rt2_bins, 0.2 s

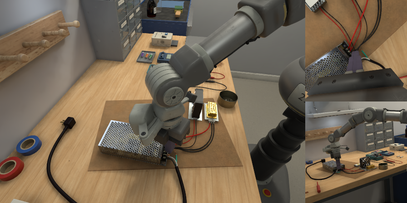R 656 -151 937, -8 7 -99, -37 93 9, 0. Camera 835 38 1360, -39 -61 -69, -84 55 -1

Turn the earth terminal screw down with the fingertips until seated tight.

0 130 132 128 129 128 51 255
